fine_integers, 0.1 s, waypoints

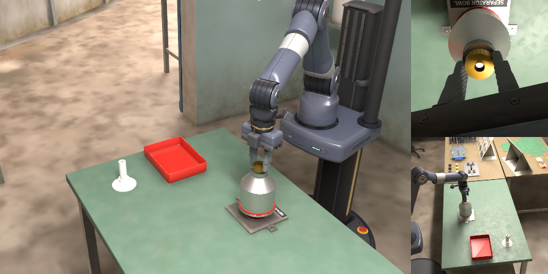R 569 149 183, 0 0 -100, -4 100 0, 35. Camera 1508 890 990, -60 -61 -52, -72 70 0
56921,14933,18286,-705,31386,51,3479

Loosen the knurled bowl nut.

56936,14949,18306,-576,31374,117,43
